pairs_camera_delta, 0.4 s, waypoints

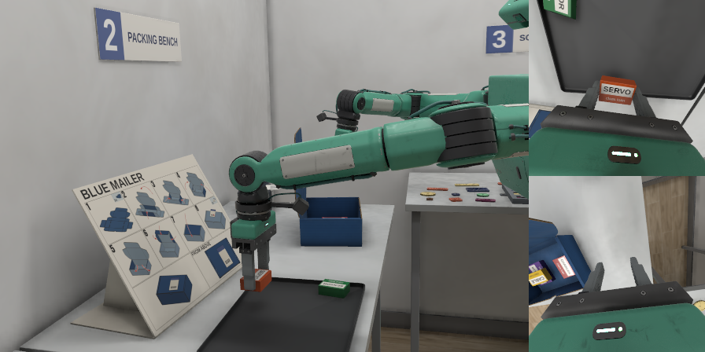R 246 -35 1728, -14 97 21, 33 -16 93, 50. L -15 196 1029, 4 98 19, -38 19 -91, 59. Base. Camera 449, -4 -98 -19

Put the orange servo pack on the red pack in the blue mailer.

R: position x=+0 y=+0 z=+0 | L: position x=+77 y=-47 z=+119 rotation rx=+1.0 ry=+23.5 rz=+4.5 grip=-10 | base forward=+0 left=+0 turn_left=+0.0
